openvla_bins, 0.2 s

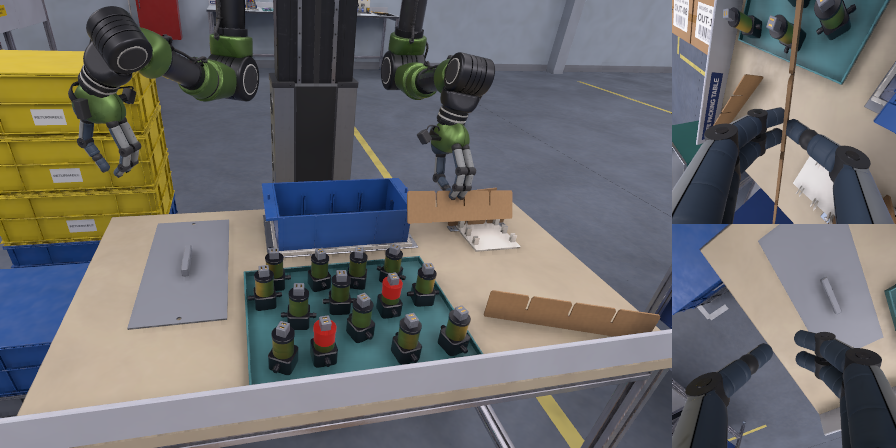R -420 -110 795, -5 85 52, 97 17 -18, 21, tips 0 -20 146, 12 18 146, -12 18 146. L 247 -65 883, 8 100 -5, -46 8 89, 0, tips 0 9 144, 12 -6 146, -12 -6 146. Base. Camera 561, 5 -85 -52

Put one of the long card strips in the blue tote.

128 128 128 128 128 128 44 128 128 128 128 128 128 128 128 128 117 121 132 126 172 132 0 128 128 128 128 128 128 128 128 128 128 128 128
